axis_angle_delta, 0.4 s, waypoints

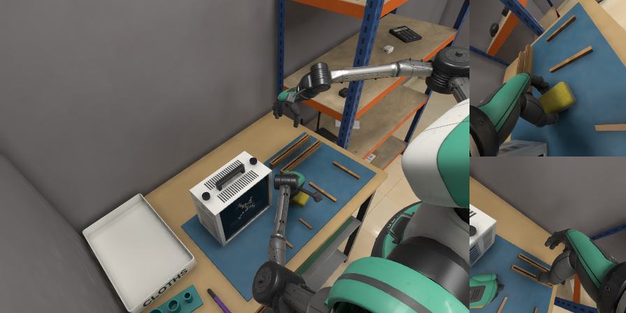R 559 -226 288, -1 0 -100, 100 -6 -1, 62, tips 15 8 124, 24 85 126, 7 85 125, -10 41 66, -22 39 59. L 455 -148 31, 13 3 -99, -25 97 0, 49, tips 15 -13 124, 24 -76 125, 6 -77 125, -10 -40 64, -21 -39 58. Base. Camera 67 414 957, 54 -43 -72, -69 -71 -10

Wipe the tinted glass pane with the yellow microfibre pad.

right gripper: 6.2; thumb: 0.0 0.0 0.0; index: 0.0 0.0 0.0; middle: 0.0 0.0 0.0; ring: 0.0 0.0 0.0; little: 0.0 0.0 0.0
left position: 0.0 0.0 0.0; rotation: 0.71 0.69 0.15 0.1; gripper: 2.7; thumb: 0.1 -2.1 -0.4; index: -0.1 1.2 -0.2; middle: 0.0 1.3 -0.3; ring: 0.0 0.0 -0.4; little: 0.0 -0.1 -0.4
base: 0.0 0.0 0.0
